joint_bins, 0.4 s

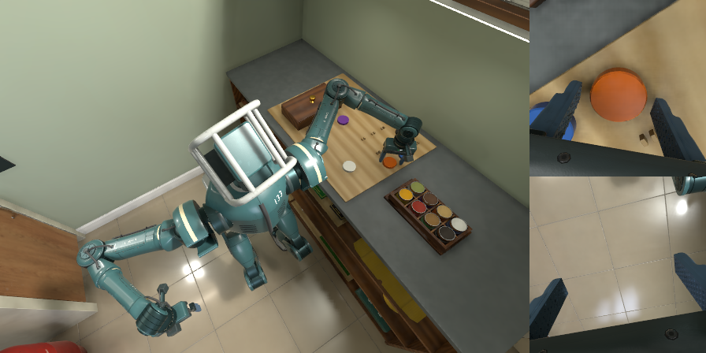R joints 95 111 -89 139 -87 96 -152, 230 -405 33, -1 -1 -100, 0 100 -1, 110. L joints 66 131 -80 105 103 -77 109, 136 624 33, 1 0 -100, -71 -71 -1, 72. Torso joints 265. Base. Camera 416 -84 947, -48 19 -86, 50 86 -10

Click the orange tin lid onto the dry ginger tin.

128 128 128 128 128 128 128 255 128 127 123 128 127 132 128 97 128 128 128 128
